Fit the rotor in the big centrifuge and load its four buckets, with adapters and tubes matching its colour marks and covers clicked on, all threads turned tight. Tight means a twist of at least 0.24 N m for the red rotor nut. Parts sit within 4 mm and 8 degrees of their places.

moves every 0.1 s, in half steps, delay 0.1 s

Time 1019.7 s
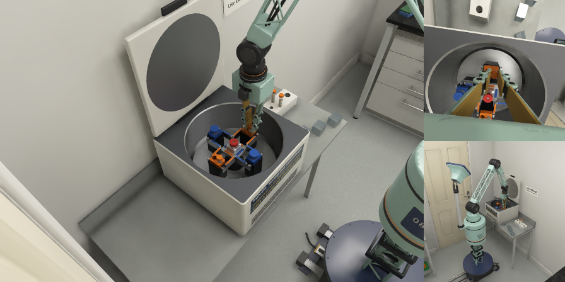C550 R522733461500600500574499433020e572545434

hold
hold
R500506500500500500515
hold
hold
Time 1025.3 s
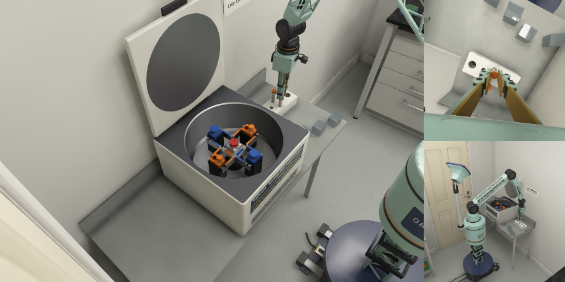C550 R563760533500600500454500411020e594570490

R500454500
R500428500
R497420495
R487412476
R476410455
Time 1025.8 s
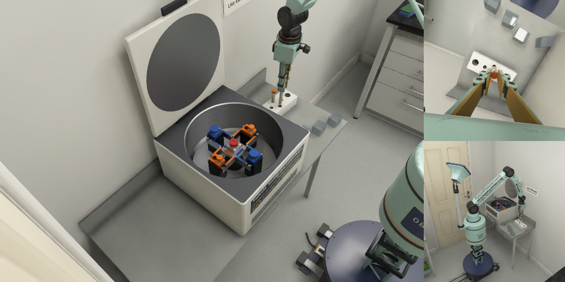C550 R562742532499600501454500411020e599557481

R467414441
R464416436
R462420434496502499500
R463420432496504499500
R461422429496510499500
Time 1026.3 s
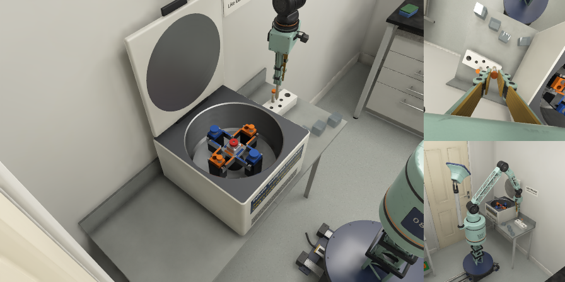C550 R553721515500600501453501412020e600541461

R459422429496514499500
R457424430498518500500
R455428428498518501500
R452432425496518501500
R448440422496518501500
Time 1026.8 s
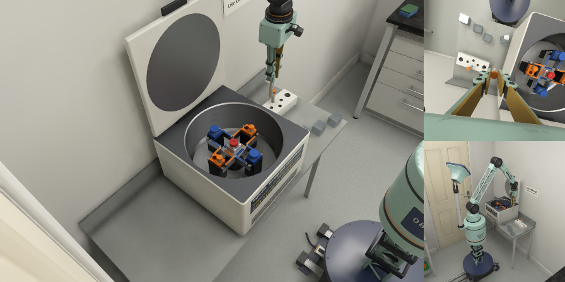C550 R544703498500600502442501419020e601531445

R441456418496516499500
R436474415498512500500
R429498416
R431518416496502501500
R436538423
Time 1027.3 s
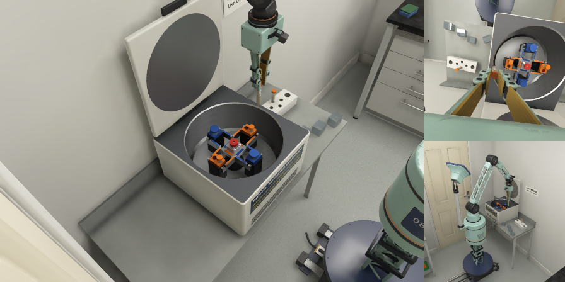C550 R528695477501600502433502425020e598527430

R445548436
R465552457
R480546479
R494526492
R499510498
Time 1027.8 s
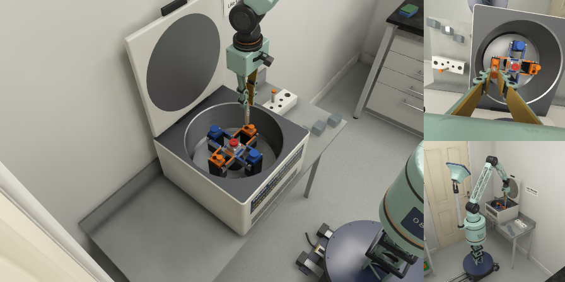C550 R518706465501600500433501426020e586533427

hold
hold
R500506502
R500512502
R500516502
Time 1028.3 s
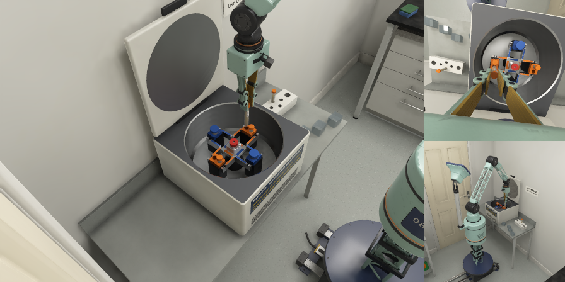C550 R518707465500600500433500426020e585533428

R500516500
R500518500
R498524500
R500528500
R500534500
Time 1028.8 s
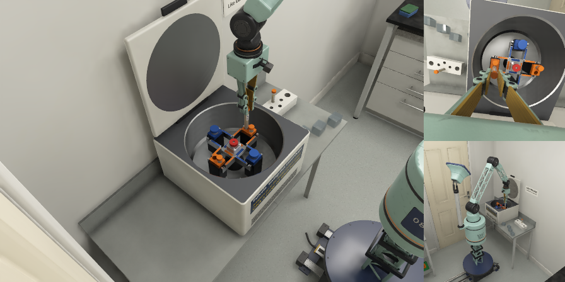C550 R518713465500600500433500426020e582536429

R500546500
R500558500
R500568500
R500564500
R500554500
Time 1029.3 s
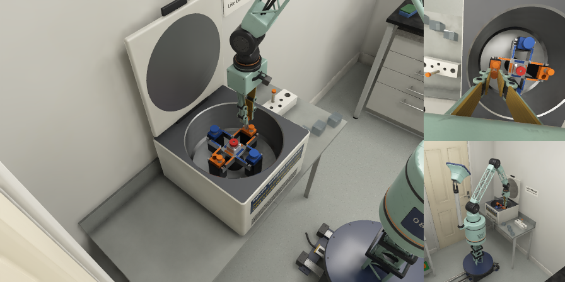C550 R518728465501600499433500426020e573545435

R500536500
R500518500
hold
hold
hold
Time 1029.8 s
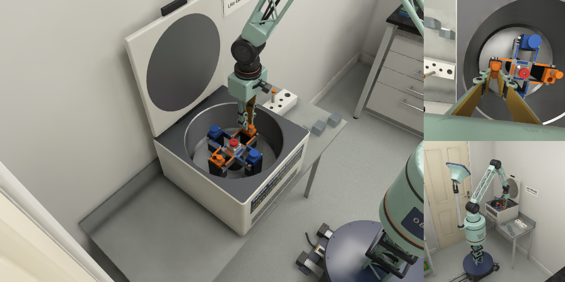C550 R518732465500600500433500426020e571547436

R500506500500500500515
hold
hold
hold
hold
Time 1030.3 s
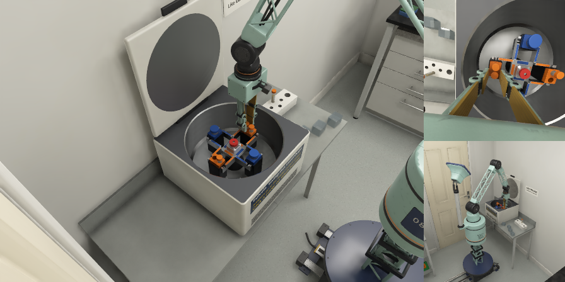C550 R518734465500600500433500426035e571547436

hold
hold
hold
R500472500
R503448507
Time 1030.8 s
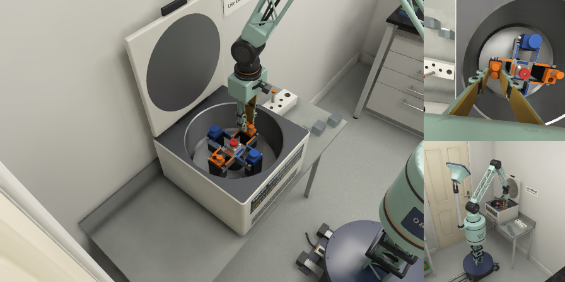C550 R518733465500600500433500426035e571547436

R519436531
R537448562500500500505
R548464585
R552478592
R551496596
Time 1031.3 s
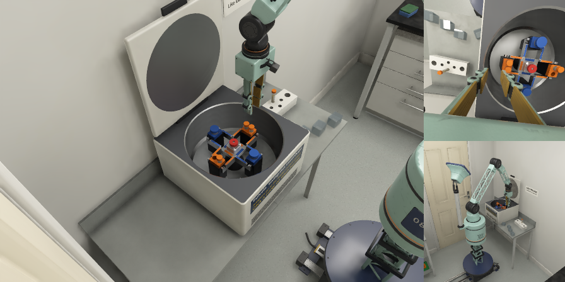C550 R525720478499600500433499426040e582540438

R551506596
R550518596
R548528595
R548536595
R546538595
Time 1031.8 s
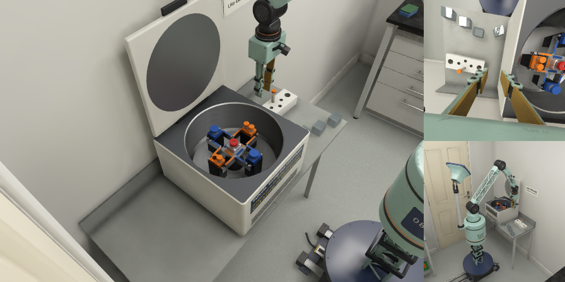C550 R539724506499600499433498426040e590545458

R544540592
R544542594
R542544592
R540546592
R538550583
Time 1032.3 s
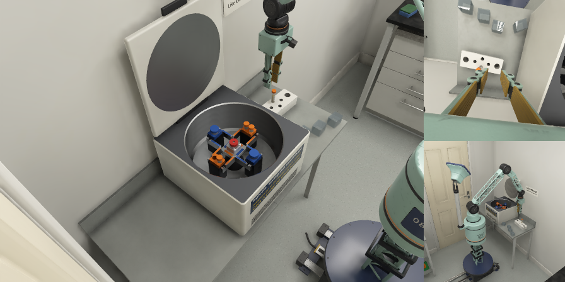C550 R549734527500600498433498426040e594553472

R532552573
R521550550
R512542527
R504524511
hold
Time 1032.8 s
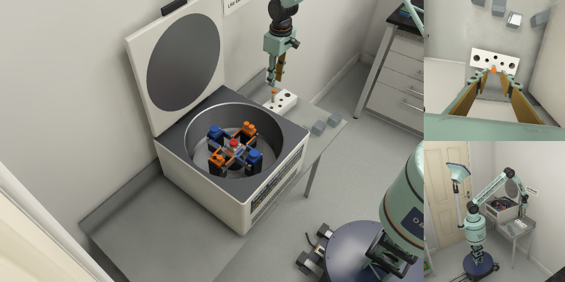C550 R556745541500600499433499426040e596564486

hold
hold
R498524500
R498544500
R498558500
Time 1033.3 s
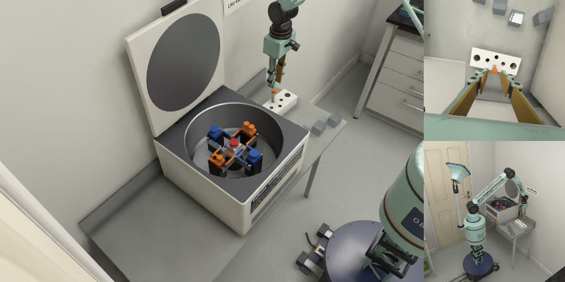C550 R555750541500600500433500426040e594568488

R500552498
R500542500
R500532500
R500516500
hold
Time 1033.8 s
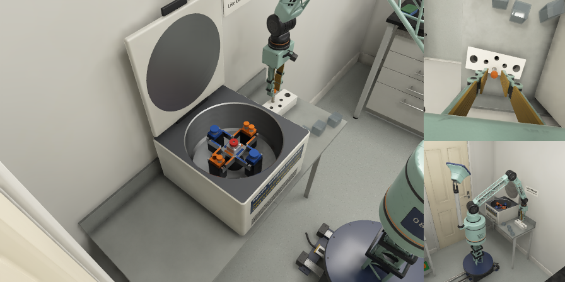C550 R555760541500600500433500426040e591574491

hold
R500500500500500500460
hold
hold
hold
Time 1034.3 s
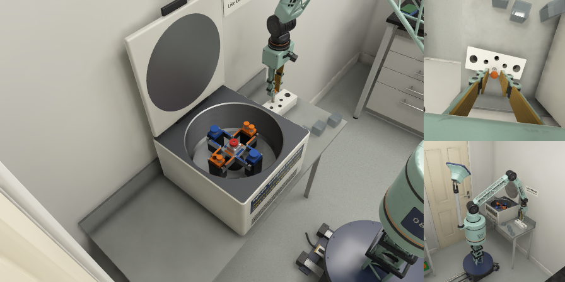C550 R555760541500600500433500426028e591574492

hold
hold
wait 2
R500478500
R500454500
R500428498
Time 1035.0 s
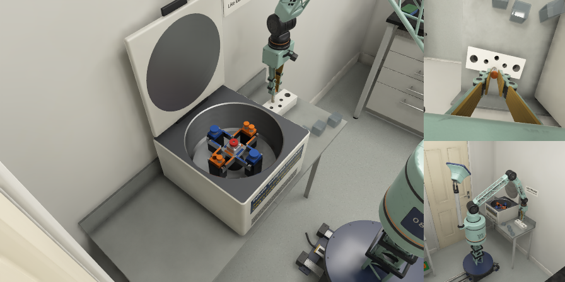C550 R555756541500600500433500426020e592571490

R497418495
R489410477
R479408458
R472410444
R469412439
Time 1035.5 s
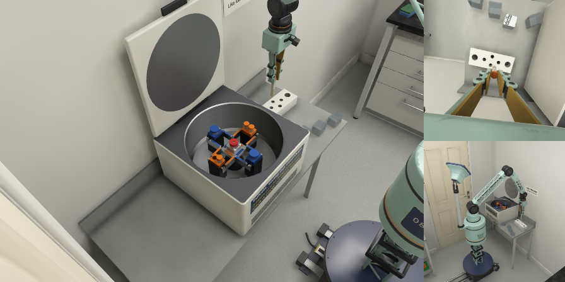C550 R552733534499600501433501426020e596554476

R466414436
R464416434
R460420433
R459422429
R458428426
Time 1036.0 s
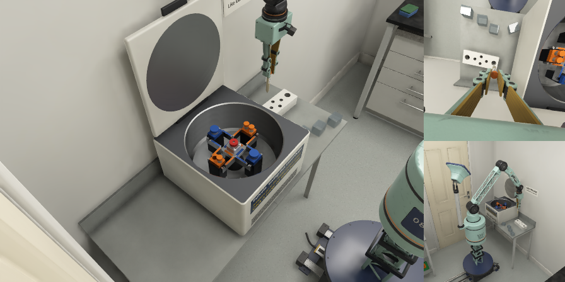C550 R542711517500600501433501426020e598540457

R456432424
R451440419
R448448416
R445460411
R441470410
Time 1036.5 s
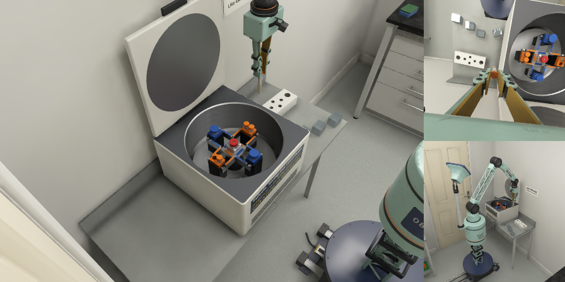C550 R531697498500600502433501426020e597532443

R439484408
R437494407
R435506409
R435512409
R435518409
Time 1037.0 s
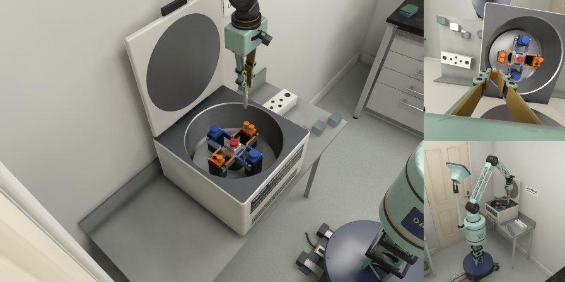C550 R513695472501600501433502426020e589531427

R437518407
R437520407
R437520407
R437518407
R437518407
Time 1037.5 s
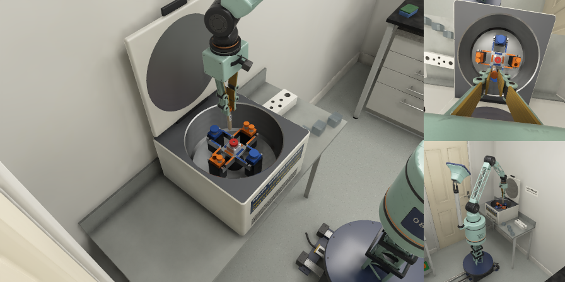C550 R499699450501600501433502426020e580534418

R443522411
R449528420
R464532444
R479532466
R491524486
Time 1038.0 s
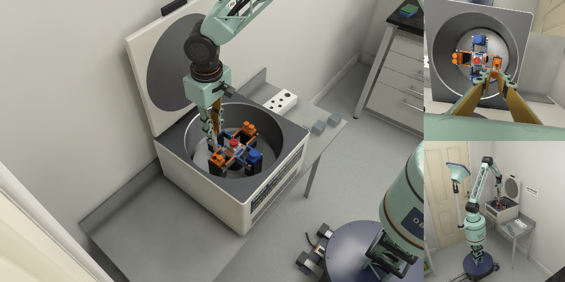C550 R487705431501600501433502426020e570539408

hold
hold
hold
R498506501
R500510502
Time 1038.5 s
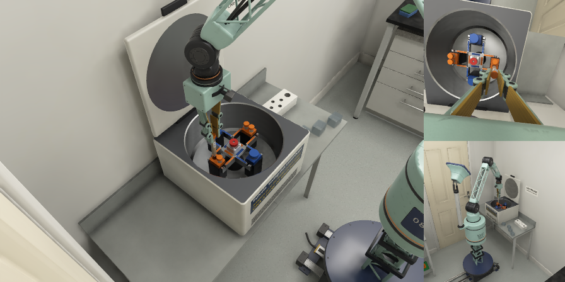C550 R486707430500600500433500426020e568540408

R500516502
R500516500
R500520500
R500524498
R500528500
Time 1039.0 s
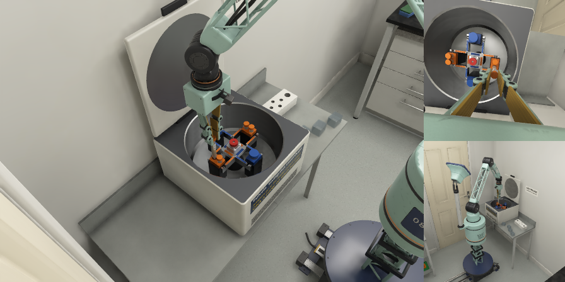C550 R486711430500600500433500426020e566542409

R500534500
R500546500
R500560500
R500566500
R500564500
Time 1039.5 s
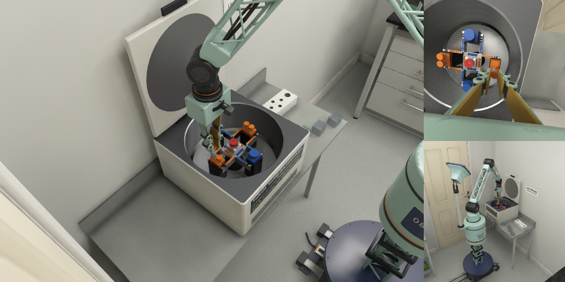C550 R486725430501600500433500426020e558549411

R500552500
R500536500
R502518500
hold
hold
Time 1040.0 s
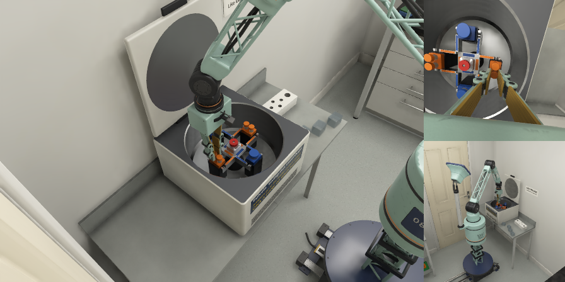C550 R486733430500600500433500426020e554553412

hold
R500504500500500500515
hold
hold
hold
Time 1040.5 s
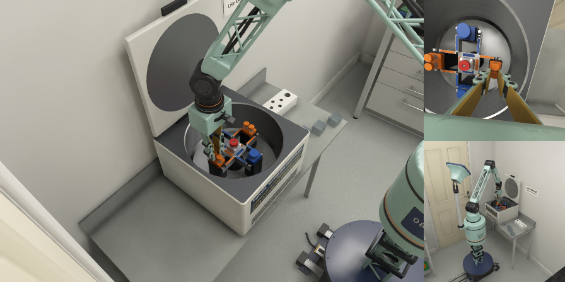C550 R486733430500600500433500426025e554553412

hold
hold
hold
hold
R500474500
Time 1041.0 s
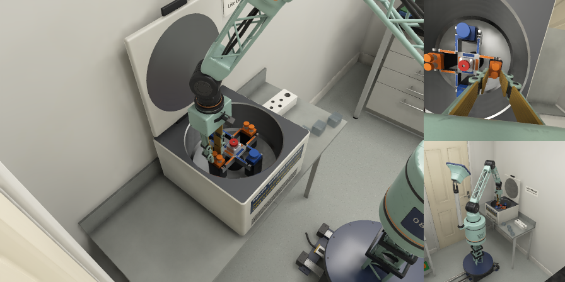C550 R486733430500600500433500426035e554554412

R507450506500498500500
R537446525500490500500
R570464545500482498500
R589480560500476498500
R592484563500470498528
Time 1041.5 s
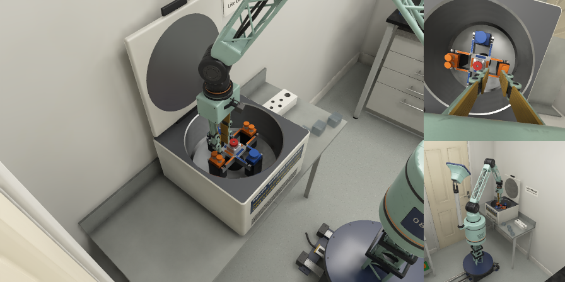C550 R495724436499600500440500420035e563546413

R594486565500468498500
R594484565500466498500
R594482565501464496500
R589482566501464496500
R589482566501462496500
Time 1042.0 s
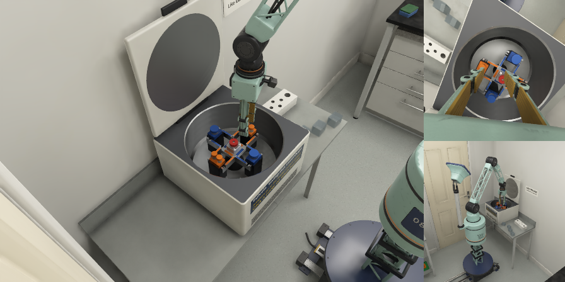C550 R519719453498600500467499406063e578537424

R591482567501462496500
R591490567501462496500
R591496567503462497500
R591508567503462497500
R592520563503462495500
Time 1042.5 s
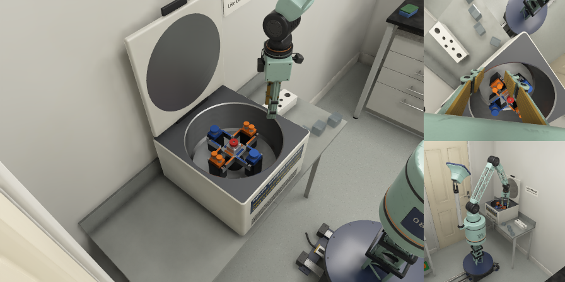C550 R542716470498600499501499400063e593531434

R589538560503462495500
R584552553503462497500
R579566547503462497500
R574574542503464497500
R568582536503464497500
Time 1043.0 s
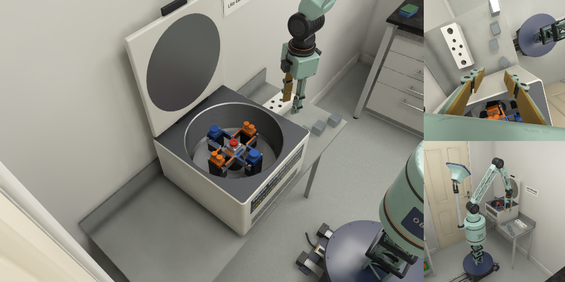C550 R564728484499600499535500406063e599535449

R564588533503464497500
R559594530502466499500
R554596525502468499500
R548594522502472499500
R539588517502478499500
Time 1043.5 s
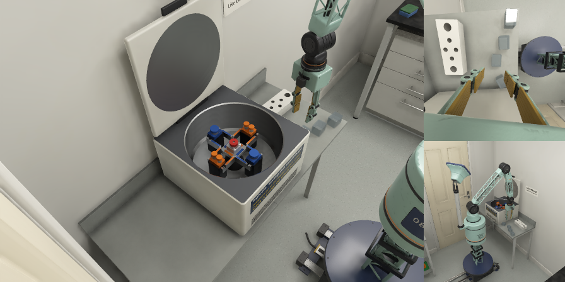C550 R581754492499600499563500423063e596554475

R528572513502486499500
R517552506
R506528501
hold
hold
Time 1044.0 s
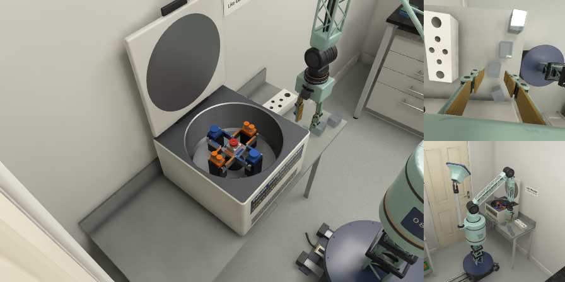C550 R585766494500600500568500427063e593564483

hold
R501526502
R501552502
R500568502
R500562500
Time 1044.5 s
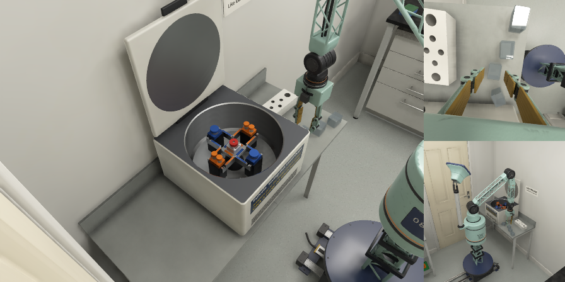C550 R585773494500600500568500427063e591568486

R500550500
R502540500
R500522500
R500508500
hold
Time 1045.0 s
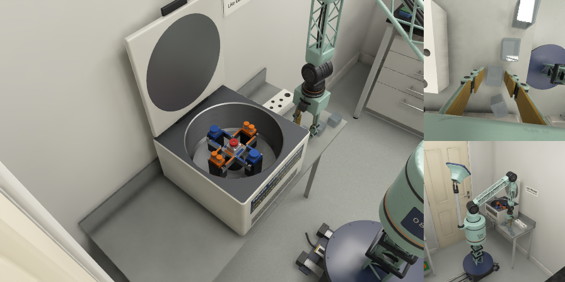C550 R585783495500600500568500427063e586580493

R500500498500500500460
R500500500500500500460
R500500500500500500460
R500500500500500500460
R500500500500502500460
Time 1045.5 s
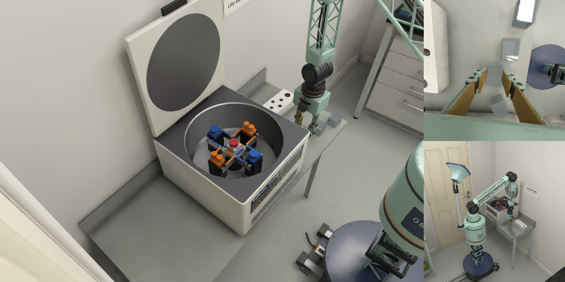C550 R585783494500600500568500427044e586580493

R500500500500500500490
R500500500500500500490
R500500500500500500490
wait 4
R499478498
R497454495
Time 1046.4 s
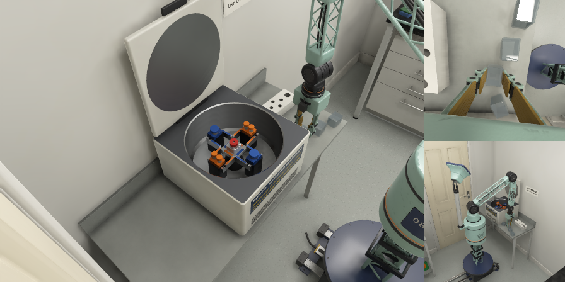C550 R585783494500600500568500426043e586580493

R491426488
R484412482
R477400476498498500500
R475396474498496500500
R472394471
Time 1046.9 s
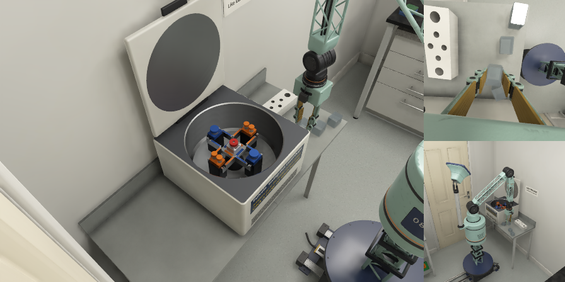C550 R581761490499600501568501427043e592557476

R470394468499498498500
R469398466499498498500
R465400463498496500500
R462402460
R459404457498496500500
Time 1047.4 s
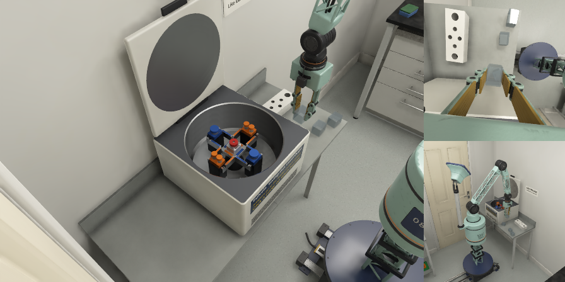C550 R574737482500600501570501428043e598539457

R454410450
R447420445
R439436434496498501500
R431454426496496501500
R424478423
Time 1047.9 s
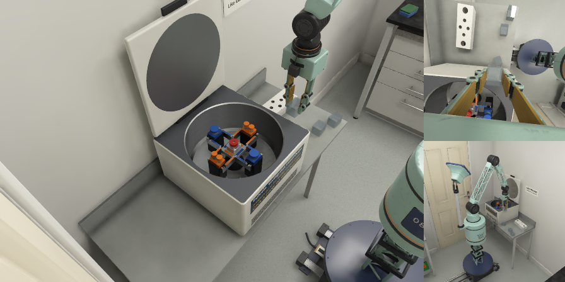C550 R562715469500600502571501430043e603525434

R420496420498496501500
R421512418
R420518420495496503500
R418518421
R417518423495498503500
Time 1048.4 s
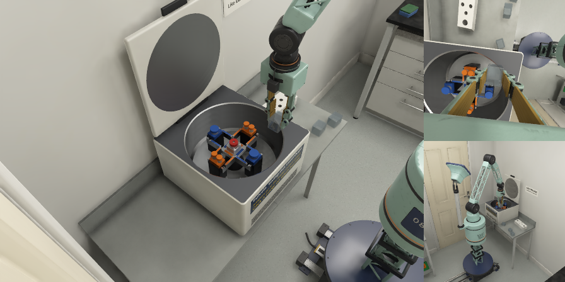C550 R542714448501600502573500432043e593526420

R421518426497498503500
R429522434
R447528453
R468532472
R486522491
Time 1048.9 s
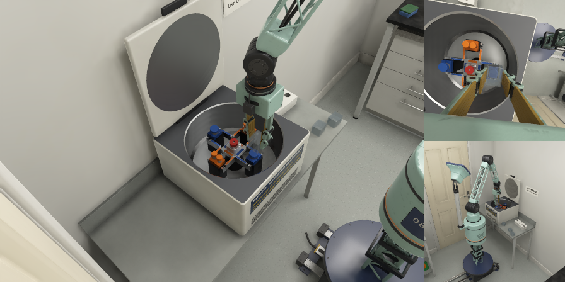C550 R524719431502600502574500433043e579532411

hold
R500500500
hold
hold
hold
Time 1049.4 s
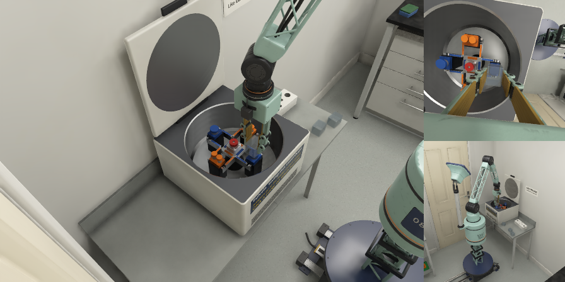C550 R522722430500600500574500433043e577534412

R500506500
R501512502
R501520502
R502522500
R500526500
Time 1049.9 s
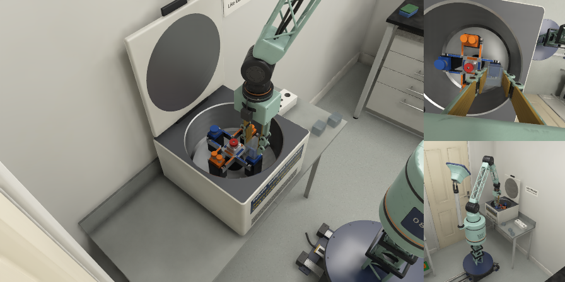C550 R522725430500600500574500433043e574536413

R500526500
R500526500
R500528498
R500528500
R500524500
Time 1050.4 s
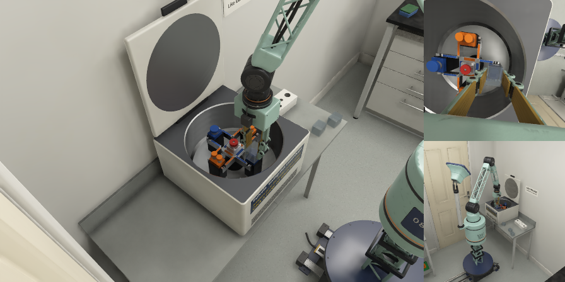C550 R522732430500600500574500433043e569541414

R500514500
hold
R500504500
hold
hold
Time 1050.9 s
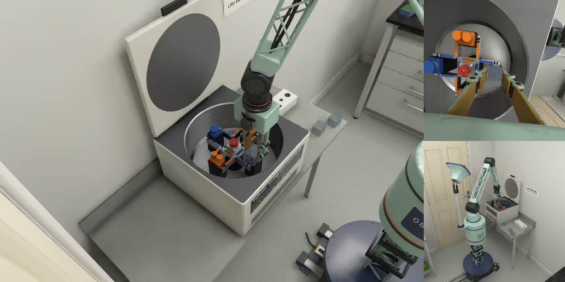C550 R522734430500600500574500433043e568542415

R500510500
R500516500
R500524500
R500532500
R500534500
